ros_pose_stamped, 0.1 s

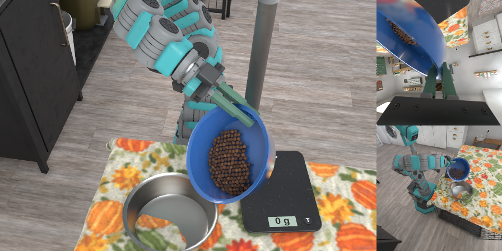R 391 131 981, 30 84 -45, -86 44 27, 10. Camera 977 103 1587, -66 -11 -74, -16 99 0
pose: {position: {x: 0.3910, y: 0.1314, z: 0.9814}, orientation: {x: -0.381, y: 0.761, z: 0.365, w: 0.378}}
gripper: {position: 0.0097}

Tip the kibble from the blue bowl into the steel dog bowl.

pose: {position: {x: 0.4096, y: 0.1076, z: 0.9929}, orientation: {x: -0.339, y: 0.751, z: 0.425, w: 0.374}}
gripper: {position: 0.0000}
